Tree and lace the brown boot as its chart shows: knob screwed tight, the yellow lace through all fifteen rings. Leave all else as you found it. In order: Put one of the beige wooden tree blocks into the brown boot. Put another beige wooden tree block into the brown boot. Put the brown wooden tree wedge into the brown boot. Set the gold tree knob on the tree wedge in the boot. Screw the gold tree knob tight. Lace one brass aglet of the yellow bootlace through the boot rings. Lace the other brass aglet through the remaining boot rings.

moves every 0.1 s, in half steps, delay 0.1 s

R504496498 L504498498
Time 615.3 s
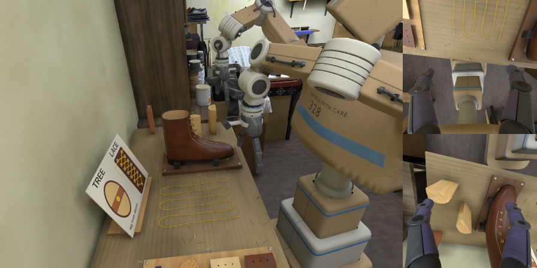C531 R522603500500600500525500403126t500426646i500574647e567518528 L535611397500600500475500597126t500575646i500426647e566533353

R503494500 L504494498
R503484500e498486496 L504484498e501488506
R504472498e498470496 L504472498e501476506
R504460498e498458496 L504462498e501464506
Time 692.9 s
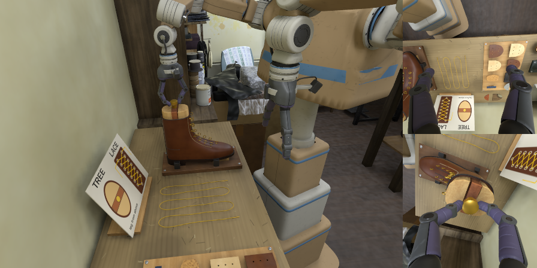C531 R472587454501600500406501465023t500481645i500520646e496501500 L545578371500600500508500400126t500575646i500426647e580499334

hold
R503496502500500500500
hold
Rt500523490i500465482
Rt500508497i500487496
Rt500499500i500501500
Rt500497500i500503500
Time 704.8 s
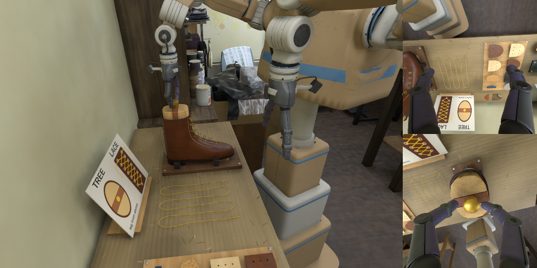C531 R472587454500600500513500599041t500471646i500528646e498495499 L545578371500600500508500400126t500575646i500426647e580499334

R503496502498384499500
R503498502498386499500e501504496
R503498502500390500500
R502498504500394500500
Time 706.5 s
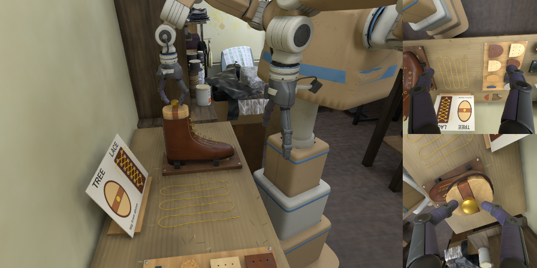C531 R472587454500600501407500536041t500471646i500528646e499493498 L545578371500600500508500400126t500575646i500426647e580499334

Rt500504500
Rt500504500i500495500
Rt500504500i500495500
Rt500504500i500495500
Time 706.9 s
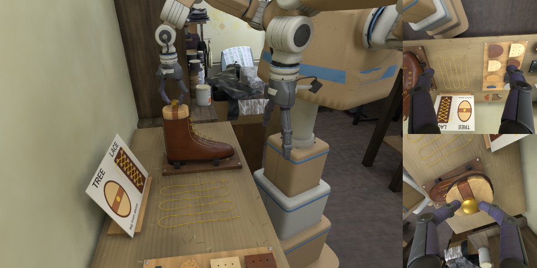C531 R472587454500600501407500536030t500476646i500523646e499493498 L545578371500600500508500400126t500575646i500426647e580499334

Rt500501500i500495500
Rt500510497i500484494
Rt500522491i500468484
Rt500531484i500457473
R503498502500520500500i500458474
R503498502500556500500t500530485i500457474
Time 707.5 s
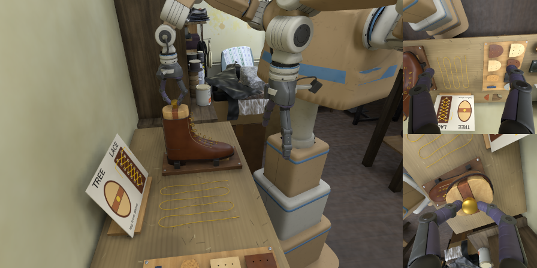C531 R472587454500600501408500538023t500480645i500519646e499493498 L545578371500600500508500400126t500575646i500426647e580499334

R503496502500586500500t500527487i500460477
R503496502500600500500t500521491i500467484
R503496502500604500500t500519492i500470486
R504496501500606500500t500522491i500466483
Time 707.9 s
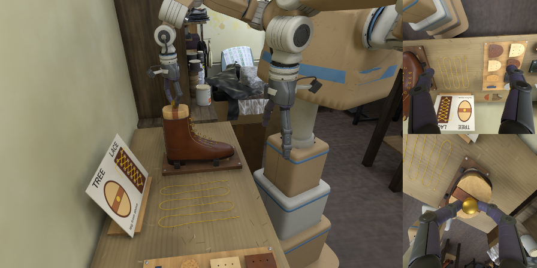C531 R472587454501600500449500586023t500480645i500519646e498496499 L545578372500600500508500400126t500575646i500426647e580499334

R504496501502608501500t500525488i500462479
R504496501502608501500t500528486i500459476e496514495
R504498501500606500500t500530485i500457474e498508496
R503498502500608500500e499506494
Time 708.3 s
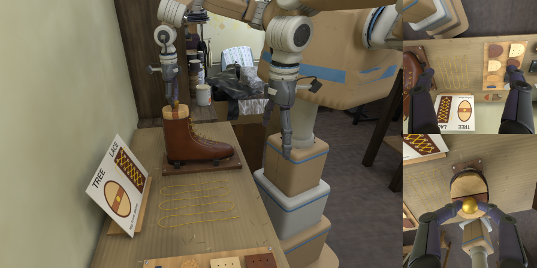C531 R472587454500600500526500597023t500480645i500519646e496499500 L545578372500600500508500400126t500575646i500426647e580499334

R503496502500608500500e499506494
R504496501502604501500e502500494
R503496500502606501500
R503496500500608500500e502500494
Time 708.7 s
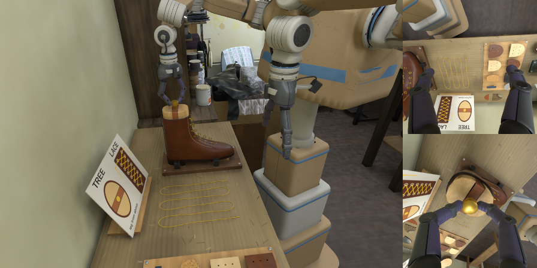C531 R472587454500600501588499548022t500480645i500519646e496500500 L545578372500600500508500400126t500575646i500426647e580499334

R503498502500604500500
R503498502500596500500e502500494
R503498500500572500500
R503496500500534500500
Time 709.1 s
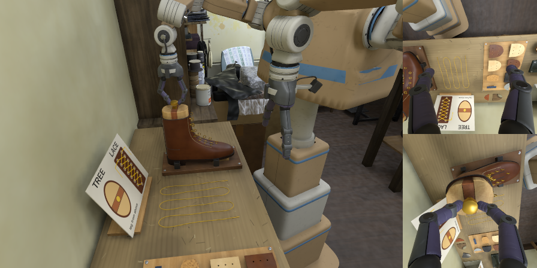C531 R473587454501600500597499477022t500481645i500519646e496500500 L545578372500600500508500400126t500575646i500426647e580499334

hold
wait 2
Rt500520491i500461478
Rt500508500i500479494
Rt500479507i500510504
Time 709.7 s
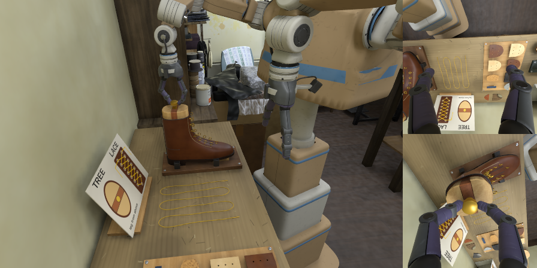C531 R473587454501600500595499469022t500480645i500519646e496500500 L545578372500600500508500400126t500575646i500426647e580499334

Rt500457505i500541505
R498500499t500451500i500552500
Rt500464495i500543497
Rt500482495i500525494
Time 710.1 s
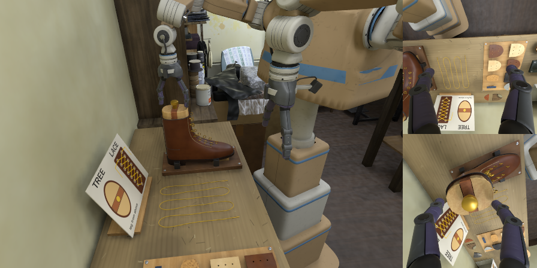C531 R472587453501600500595499468104t500437650i500558651e496500500 L545578371500600500508500400126t500575646i500426647e580499334

R505496504t500493497
Rt500497498
Rt500498499
Rt500499500
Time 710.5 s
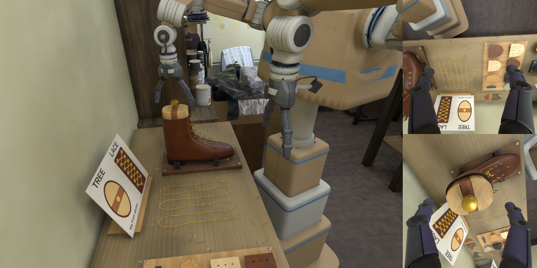C531 R473587454501600500595499468126t500426646i500574647e496500500 L545578372500600500508500400126t500575646i500426647e580499334

hold
hold
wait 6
R503482502t500512500i500488500 Lt500488500i500512500
R503466502e510474493
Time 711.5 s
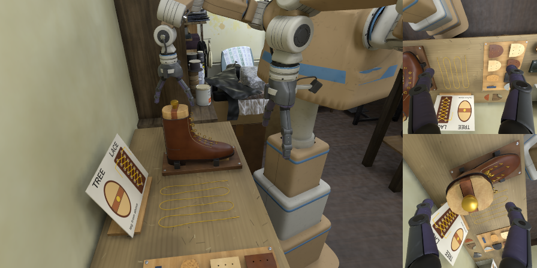C531 R472587454501600500595499468126t500425646i500574647e496500500 L545578371500600500508500400126t500575646i500426647e580499334

R503454502t500511500i500489500e516462492 Lt500489500i500511500
R503448502t500507499i500490499 Lt500493499i500510499
R503456502t500507500i500489500 Lt500494500i500511500
R502470501i500489500 Lt500494500i500511500
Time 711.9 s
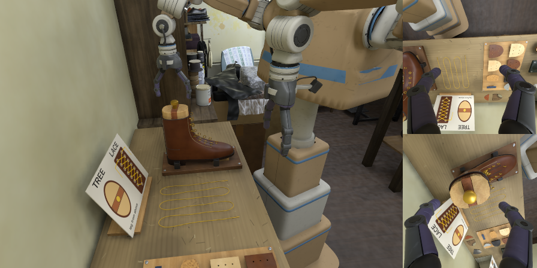C531 R472578454501600500595499469105t500438647i500560647e499493500 L545578372500600500508500400105t500561646i500440647e580499334

R503484502t500506500i500488500 Lt500494500i500512500
Rt500507500i500488496 Lt500493500i500512497
Rt500508499i500488492 Lt500493500i500512493
Rt500508500i500487486 Lt500492500i500512487
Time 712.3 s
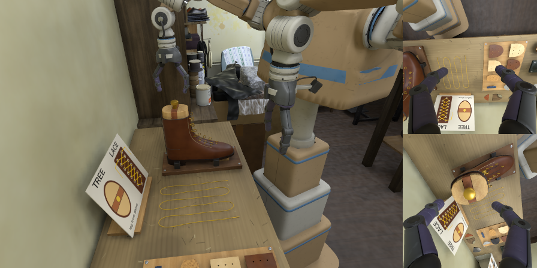C531 R472574454501600500595499469083t500446646i500546646e500491500 L545578371500600500508500400083t500553646i500454646e580499334

Rt500508498i500488487 Lt500492498i500511486
Rt500508495i500489491 Lt500492495i500510490
Rt500508492i500490496 Lt500492491i500510495 B500499496
Rt500509489i500490499 Lt500491489i500510499 B499497484
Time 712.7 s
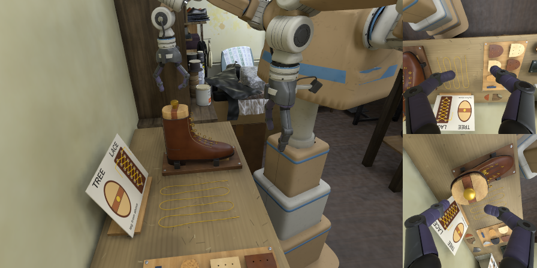C531 R473574454501600500595499469057t500457644i500530632e500491500 L545578371500600500508500400057t500543644i500469632e580499334

Rt500511489i500489500 Lt500489489i500512500 B498494467
Rt500510492i500495500 Lt500490492i500505500 B497491452
Rt500508496i500495500 Lt500492496i500505500 B496489443
Rt500506499 Lt500494499i500503500 B496488437
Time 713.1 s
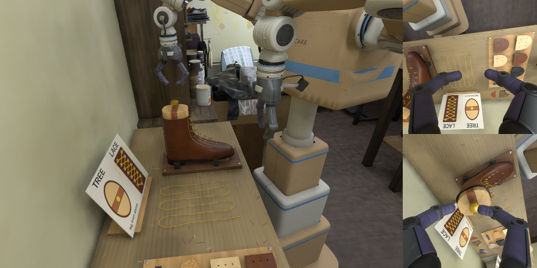C531 R473574467501600500592499460033t500469632i500519631e504491512 L537579379500600501499501400034t500531632i500480631e569499339

Rt500505499 Lt500495500 B496488435
Rt500509500 Lt500492500 B496488438
Rt500506500 B497490448
Rt500505500 B498493462
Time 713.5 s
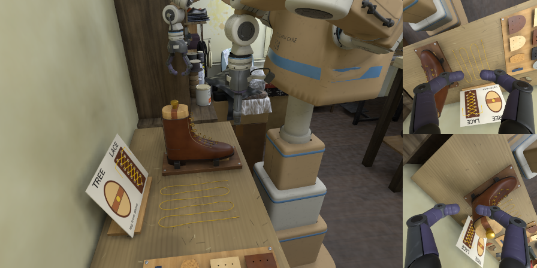C531 R477574497501600500582499443024t500477630i500517631e516491534 L524578398500600500480500402024t500523630i500483631e547499351

R502498497502500501500t500501500 Lt500497500 B499496480
Rt500501498i500495498 Lt500499499i500505498
R504496495t500502500i500499500 Lt500498500i500501500
Rt500503499i500496498 Lt500498498i500505498
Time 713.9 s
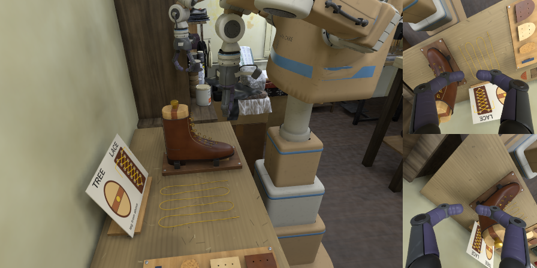C531 R480574508500600500578500437018t500481630i500516630e522491541 L520578406500600500473500404018t500518630i500484631e540499358

Rt500501501i500502501 Lt500499500i500498501
hold
hold
hold
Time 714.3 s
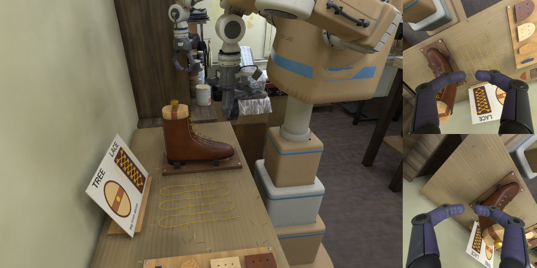C531 R480574507500600500578500437015t500483630i500515630e522491541 L520578405500600500473500404015t500517630i500485630e540499357

hold
R511506485494508495500t500501500i500499500 L505506511508494496500e500502500
R518518468484518488500t500503498i500495498 L506518522514484491500e501506496
R526528450474532481500t500501500i500499500 L506530529520472482500e499512494
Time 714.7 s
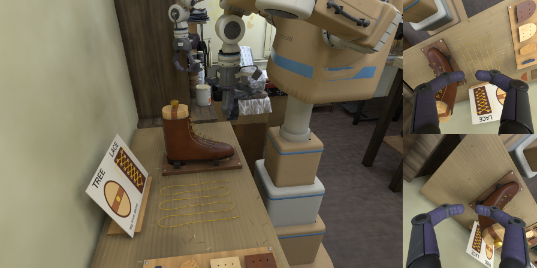C531 R481575506502600498577498436016t500483630i500516631e521492541 L520579406501600503475503403016t500517630i500484631e540499357

R537536435465542473500t500504498i500494497 L507538535526462474500e497534488
R543540423460552464500t500499501i500501501 L505548533525452466500e491556486
R547540418457556457500t500502499i500496498 L503556530522444459500e487572491
R550538417458560452500t500499501i500502502 L499560529521442454500e486576502
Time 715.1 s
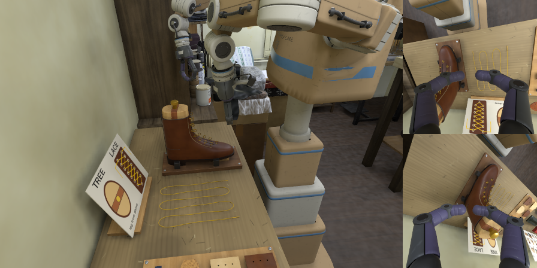C531 R488582492517595473551468420009t500486629i500512629e518504546 L521588413517596521504521402016t500517630i500484631e539506355

R551538419461562452500i500502501 L493564527518442451500e486580512
R552536424462564453500 L484568523515444449500e479586526
R553534430464568454500 L479576519511446447500e475588546
R548530443469568461500 L477580511507456453500
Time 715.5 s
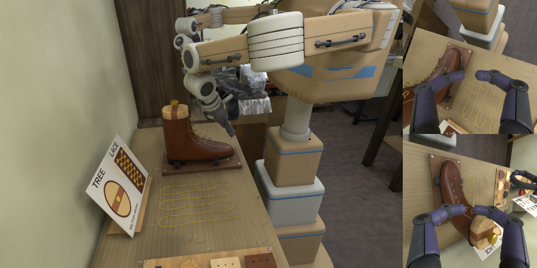C531 R498591473525574437496436423012t500485630i500513630e518527557 L519602420537582545553521418016t500517630i500484631e535523357

R548528453472572463500 L478578504504462461500
R546524467478578465500 L482562497499472474500
R544518480482578467500 L489542492497484488500
R540508492487568471500e556554535 L495520494498494496500
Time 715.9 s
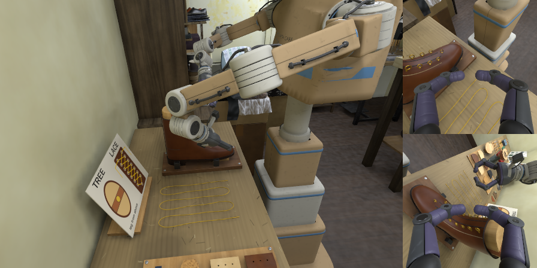C531 R507597462503556417442433453012t500485630i500514630e530550569 L515618421545567559578503437016t500517630i500484631e531538371

R536504501489558475500 L500504497498498499500
R525500506493540483500
R518498506495524489500
R510496503498510496500
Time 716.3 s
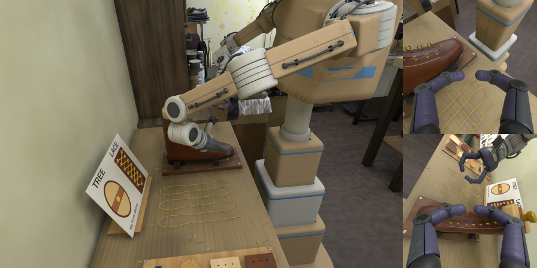C531 R513599462477551417418444488012t500485630i500514630e540560575 L514621421545567559579500439016t500517630i500484631e530540375

hold
R503498500500500500500
hold
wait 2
L507496500
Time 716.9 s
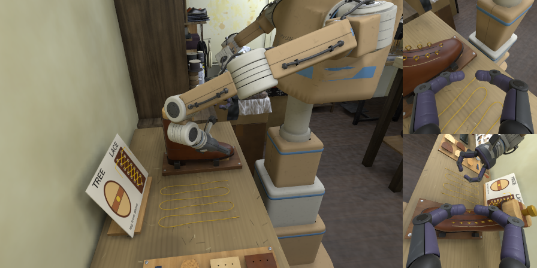C531 R514599462474551418416446493012t500485630i500514630e542561576 L513621421545567559579500439016t500517630i500484631e530540375

hold
hold
hold
R501500498 L506500499
R501512498e506526495 L506510499e499518509
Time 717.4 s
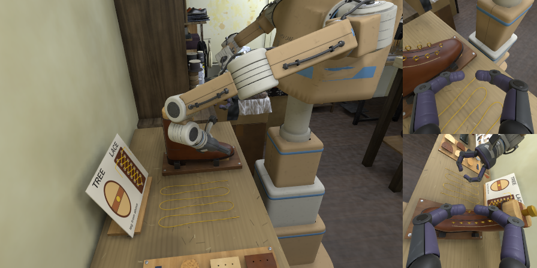C531 R514599462475551418416446493012t500485630i500514630e542561576 L514621421545567559579500439016t500517630i500484631e530540375

R503526500e513552495 L504526501e497534510
R504538501e516566494 L504538501e498548513
R503546500e517568493 L504546501e497554518
R501550498e516564492 L504548501e497552518
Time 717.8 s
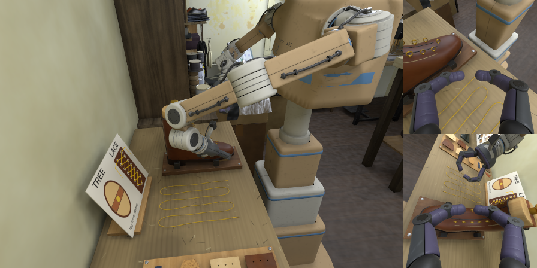C531 R514605462475551418416446493012t500485630i500514630e544570575 L514627420545567559580500439016t500517630i500484631e530547376

R503544500e510556493 L504542501e498546513
R503542500e509554494 L504540501e497546510
R503538500e506552495 L504538501e499544509
R503538500e505552494 L506538499e498544506
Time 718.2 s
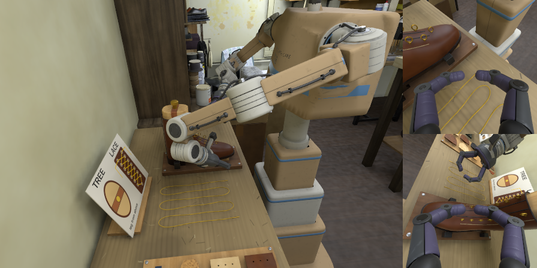C531 R514615462475551418416446492012t500485630i500514630e548583574 L514637421545567559579500439016t500517630i500484631e530557378

R503540500e506552495 L506538499e498544506
R503540500e506554492 L504540501e498544506
R501534498e506552492 L504534501e498540503
R501528498e503550492 L504526501e498538499
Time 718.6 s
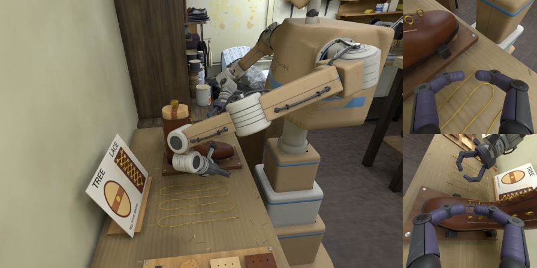C531 R514624462475551418416446492012t500485630i500514630e549595573 L514647421545567559580500439016t500517630i500484631e530567378

R503514500e500536493 L504514501e498526499
Re502516494
L506496499
hold
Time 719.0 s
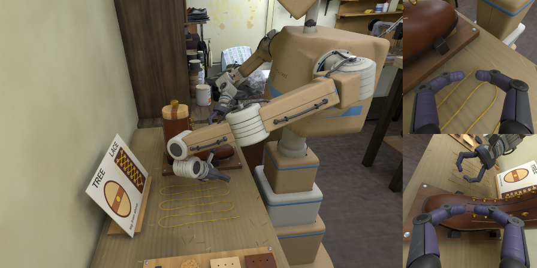C531 R514628462475551418416446493012t500485630i500514630e550603572 L514651421545567559579500439016t500517630i500484631e530572377

hold
hold
L511512508500502500500
L517528514500504500500e501516516
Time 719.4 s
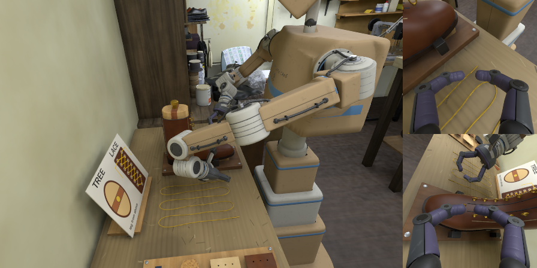C531 R514628462475551418416446493012t500485630i500514630e551603571 L514651421545567559579500439016t500517630i500484631e530572377

L519536518500506500500e501520523
L519538518500506500500
L512532511
L506526505
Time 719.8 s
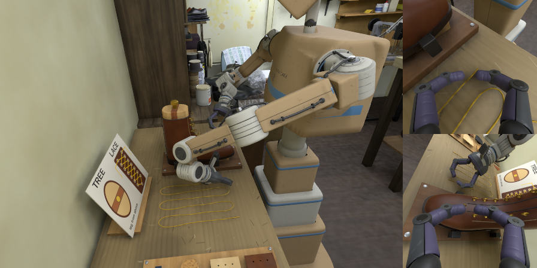C531 R514628462475551418416446493012t500485630i500514630e550603571 L517660424548566557577500436016t500517630i500484631e530576382

L504512501
hold
hold
Lt500500501i500499501
Lt500496501i500504501
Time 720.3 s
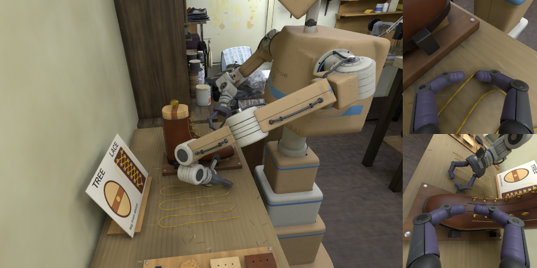C531 R514628462475551418416446493012t500485630i500514630e550603571 L517662425548567557577500436016t500517629i500484630e531578384

hold
Lt500496501
Lt500497500i500505500
Lt500497500i500505500
Li500505500
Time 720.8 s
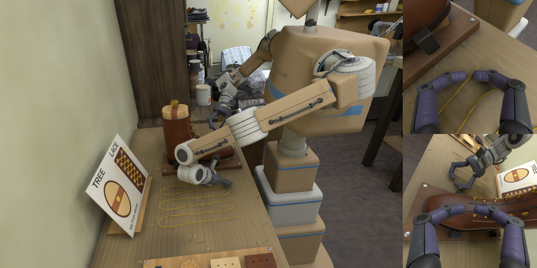C531 R514628462475551418416446493012t500485630i500514630e550603571 L517662425548567557577500436009t500513630i500487630e531578384

Lt500497501i500504501
L506502499500502500500t500497501i500504501
Lt500497501i500504501
Lt500497500i500505500
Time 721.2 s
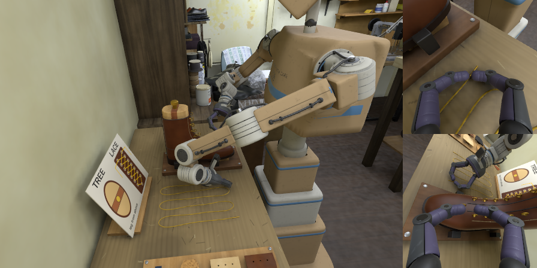C531 R514628462475551418416446493012t500485630i500514630e550603571 L517662425548567557576500436002t500510629i500492630e531578385

Lt500497500i500505500
Lt500496500i500505500
Lt500500499i500502499
Lt500497498i500506496
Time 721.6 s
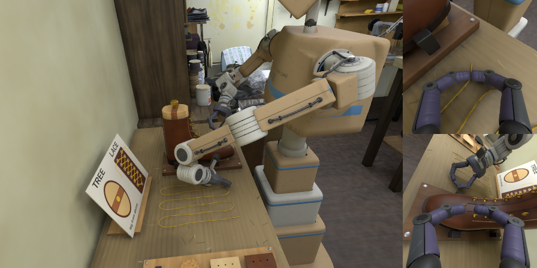C531 R514628462475551418416446493012t500485630i500514630e550603571 L517661425548567557576500435000t500508630i500494631e530578385

Li500507496
hold
hold
R501494498 L507498497
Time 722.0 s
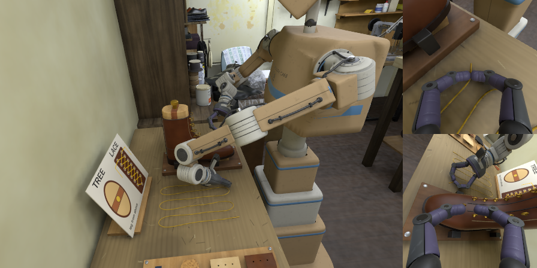C531 R514628462475551418416446493012t500485630i500514630e550603571 L517662425548567557576500435000t500509629i500494630e531578385

R501484498e504492495 L507488497e502490501
R503470500e509480491 L506472499e503474502
R503456500e507468493 L506454499i500506497e502460501
R503446500e500464493 L506446499t500497499i500504498e501454496
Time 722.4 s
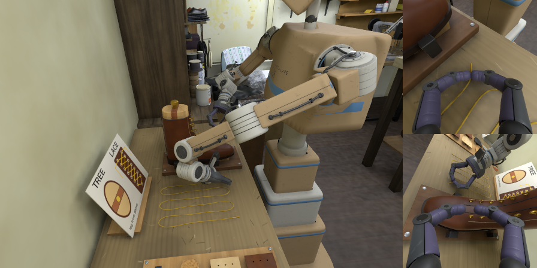C531 R514624462475551418416446493012t500485630i500514630e551601571 L517658425548567557576500435000t500509630i500494631e531575385

R503450500e500464493 L506448499t500498499i500503498e500456497
R503458500e502464494 L506454499e500460503
R503460500e502464497 L504458501e501462506
R503460500e501464496 L504460501e501464506
